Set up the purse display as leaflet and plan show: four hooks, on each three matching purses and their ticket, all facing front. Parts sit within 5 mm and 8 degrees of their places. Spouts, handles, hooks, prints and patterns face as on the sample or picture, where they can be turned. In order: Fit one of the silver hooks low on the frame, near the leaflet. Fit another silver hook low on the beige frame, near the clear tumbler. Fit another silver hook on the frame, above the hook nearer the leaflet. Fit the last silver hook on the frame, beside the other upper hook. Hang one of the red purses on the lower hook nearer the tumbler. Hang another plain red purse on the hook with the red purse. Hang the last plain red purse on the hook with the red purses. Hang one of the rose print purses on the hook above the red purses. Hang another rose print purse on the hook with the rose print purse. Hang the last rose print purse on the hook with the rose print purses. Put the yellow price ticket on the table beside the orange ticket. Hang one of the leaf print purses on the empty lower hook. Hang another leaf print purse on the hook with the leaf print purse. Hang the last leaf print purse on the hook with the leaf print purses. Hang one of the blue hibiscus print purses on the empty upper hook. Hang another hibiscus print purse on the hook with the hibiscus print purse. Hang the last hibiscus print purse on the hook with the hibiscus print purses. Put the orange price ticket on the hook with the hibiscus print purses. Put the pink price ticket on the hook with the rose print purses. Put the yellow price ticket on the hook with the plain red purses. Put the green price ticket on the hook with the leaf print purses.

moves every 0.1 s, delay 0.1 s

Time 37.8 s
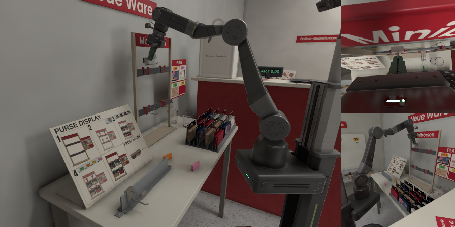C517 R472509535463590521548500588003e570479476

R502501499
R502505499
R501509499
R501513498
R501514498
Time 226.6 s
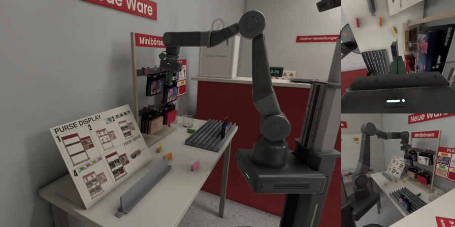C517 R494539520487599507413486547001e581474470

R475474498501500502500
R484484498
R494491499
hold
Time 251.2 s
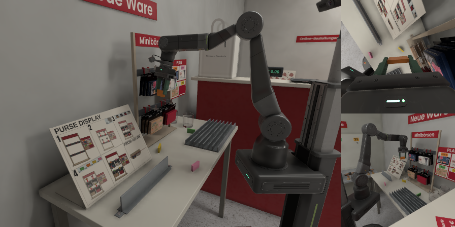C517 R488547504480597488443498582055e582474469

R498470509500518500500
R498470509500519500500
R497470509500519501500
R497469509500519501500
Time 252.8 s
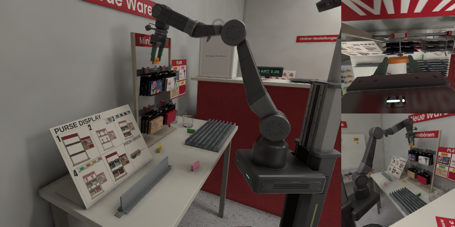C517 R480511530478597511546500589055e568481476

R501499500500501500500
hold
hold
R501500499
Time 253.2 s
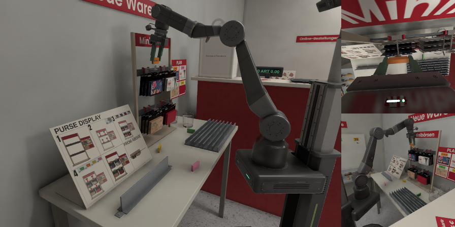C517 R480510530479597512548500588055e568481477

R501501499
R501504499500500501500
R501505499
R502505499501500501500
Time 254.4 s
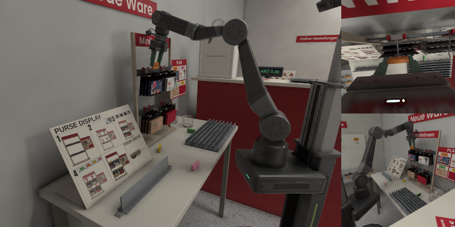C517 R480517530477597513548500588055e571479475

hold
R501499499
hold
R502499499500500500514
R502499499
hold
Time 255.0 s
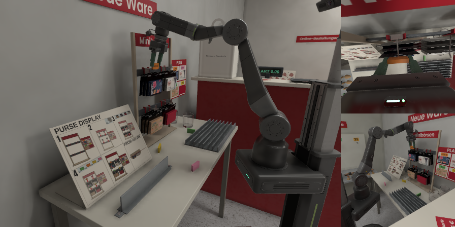C517 R480518530477597513548500588055e570479476

hold
hold
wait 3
R502495498
R504490497500499500500
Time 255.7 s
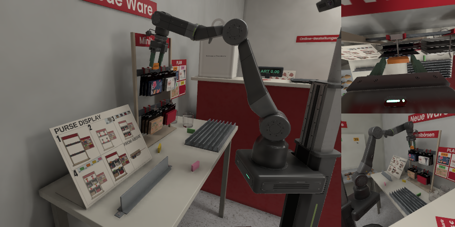C517 R480517530478597513548500588069e570479475

R509485495500497500500
R514483492500494501507
R520489488499489501500
R523497485499484500500
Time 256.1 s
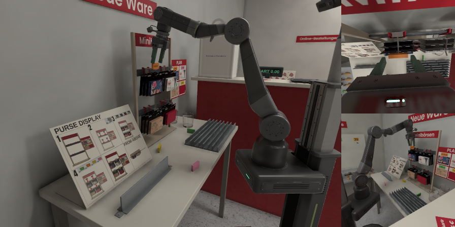C517 R484512528476596511542500591069e576477474

R520507484499482500500
R516515483499482501500
R513521483499481501500
R511524483499481500500
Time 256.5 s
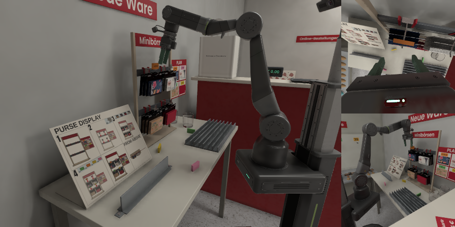C517 R492516521473596502516502599076e586473470

R509525484499482500500
R509526484499482501500
R510525484499481501500
R510525484500481500500
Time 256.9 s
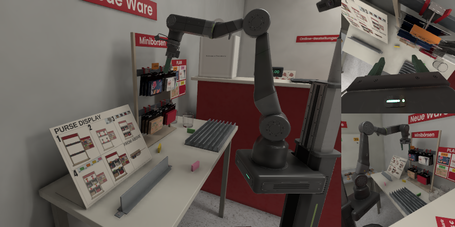C517 R495528514473596493487503599076e590471468

R509525484500481500500
R509525483499481501500
R510525484499482501500
R510525484499482501500
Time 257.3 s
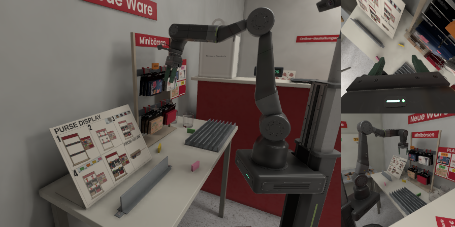C517 R499539507475596485459504591076e592471467

R511525484499481500500
R510526484499481500500
R510526485499482500500
R510525485499482501500
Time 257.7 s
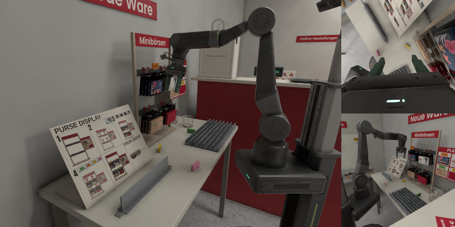C517 R503551501480595477435505576076e592471467

R511525485499481501500
R511525484500481500500
R510525484500482500500
R510525484499482501500
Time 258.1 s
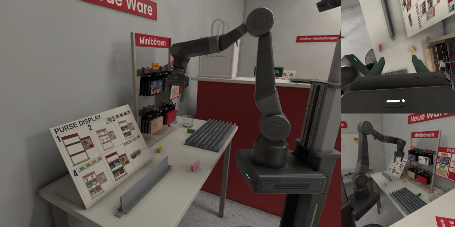C517 R507562494487595472416505555076e590471467

R511526485499481501500
R511526485499481500500
R510525485499482500500
R510525486499482501500
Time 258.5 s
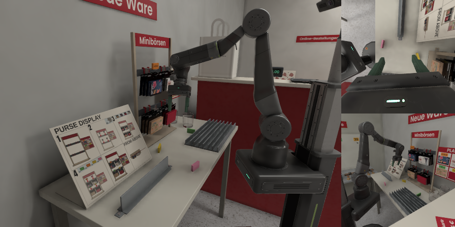C517 R512574488495594468404505529076e585473468

R511526486499481501500
R511525485500481501500
R511525485500482501500
R511525486499482500500
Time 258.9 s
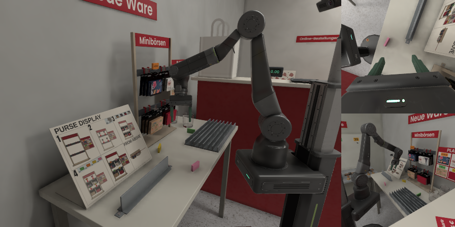C517 R516585481503594466400503501076e580474467

R511525486499481500500
R510526486499481501500
R511525486499482501500
R511525487500482501500
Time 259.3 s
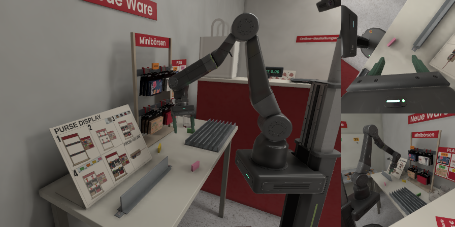C517 R520597475512594467404503472076e573477466

R511525486500481501500
R510526486499481500500
R510526487499482500500
R510525487499482501500
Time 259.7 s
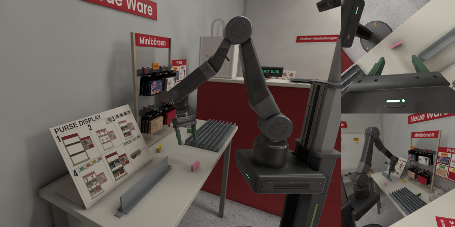C517 R525608469521593471416502446076e565481464

R511524487499482501500
R510522488499484501500
R507517491500488501500
R505510495500492500500
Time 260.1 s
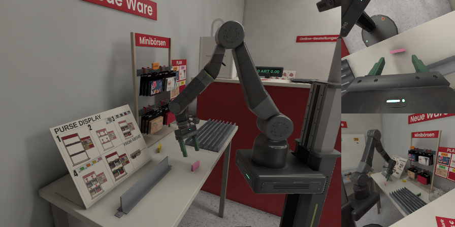C517 R529619464526593476432500427076e558485460

R503504498500496500500
hold
hold
hold
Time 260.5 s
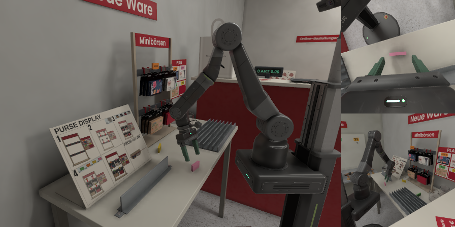C517 R529621463528593477436500423076e557485460

hold
hold
hold
R500500500
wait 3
R502502500
R503506499
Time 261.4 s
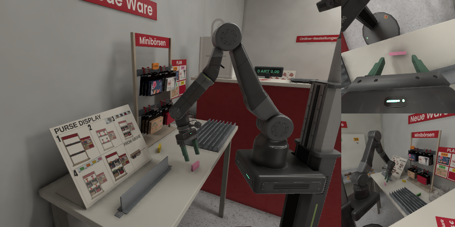C517 R529621463528593477436500423076e556486460

R504512497
R505516496
R506517496
R506515496
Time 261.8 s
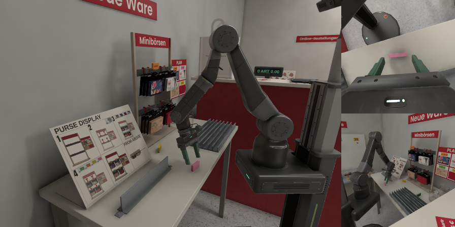C517 R530627462528593477436500423076e552489459

R504511497
R503507498
hold
R502500500
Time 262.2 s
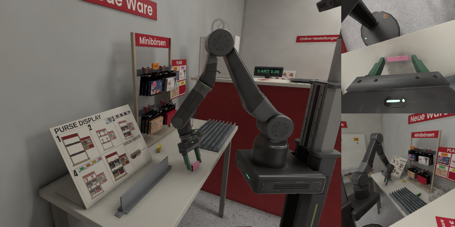C517 R532631461528593477436500423076e549491458

hold
hold
R501499500500501500460
R501499500500501500460
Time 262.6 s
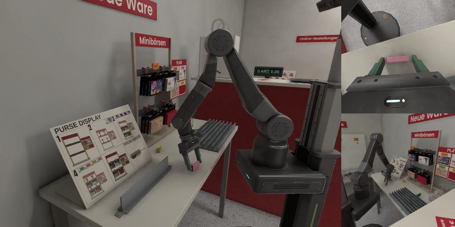C517 R532631461528593477435500424076e549491459

R501499500500500500460
hold
R501500500500500500460
R501500500500500501490
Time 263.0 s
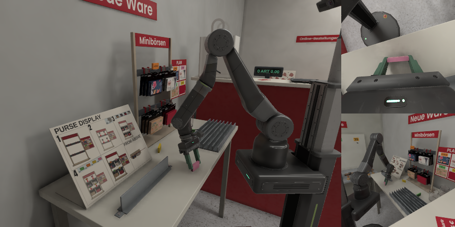C517 R532631461528593477435500424056e549491459

R501500500500500501490
R501500500500500500490
hold
hold
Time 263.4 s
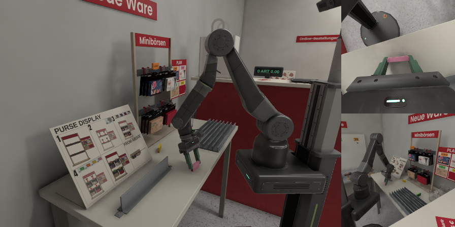C517 R532631461528593477435500424055e549491459

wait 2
R501496500
R500492502500501500500
R500485506500505500500
R498479511500510500500
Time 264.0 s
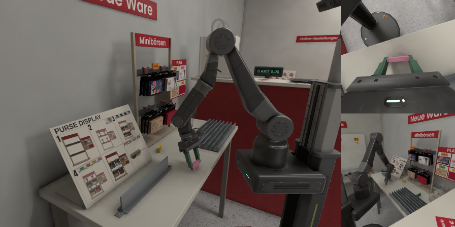C517 R532628462527593476433500426055e552489460

R497475517500514501500
R496473521499517501500
R496472522499518500500
R495472522500518500500
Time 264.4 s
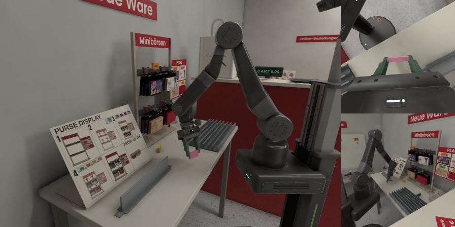C517 R530616471519593469417499444055e562482466

R496473522500518500500
R496473522500518500500
R495472523500518500500
R495472522500518500500
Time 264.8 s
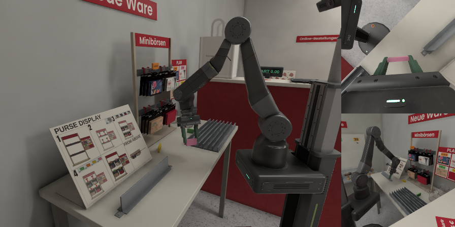C517 R527604481510593465405499469055e573478470

R495473522500518500500
R495473523499518500500
R495472523499519500500
R496472523500519500500
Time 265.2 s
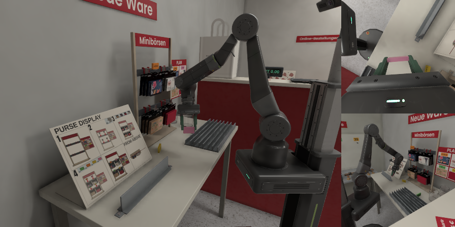C517 R525592491500593463400499497055e581475473

R496473522500518500500
R495473522500518501500
R495473523500518501500
R495472524500518500500
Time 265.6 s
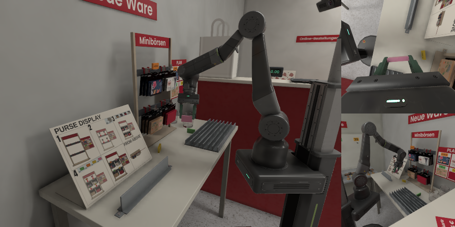C517 R523580502489593464403498525055e588472473

R495473523500518500500
R495473523500518500500
R495472523500518500500
R495472524500518500500
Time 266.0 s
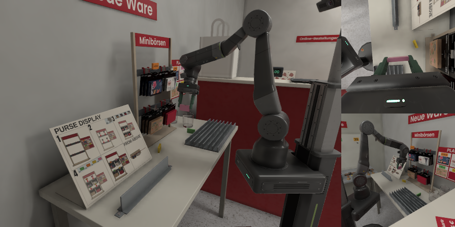C517 R520568512480593469414498551055e593471473

R495472524500518501500
R495473524500519501500
R496473523500519500500
R496473523500518500500
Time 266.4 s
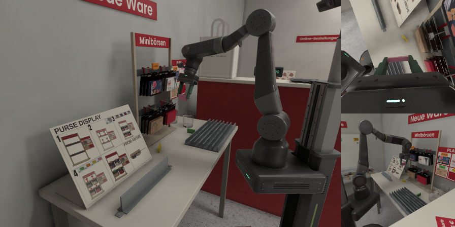C517 R518556523471592475432498573055e595471473

R495472524500518500500
R495472524500518501500
R496473524500518501500
R496473524500518500500
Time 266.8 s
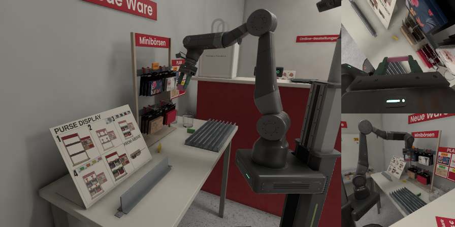C517 R516544534465592484454498589055e596471474

R496473524500519500500
R496472524500519501500
R496472523500518501500
R496472524500518500500
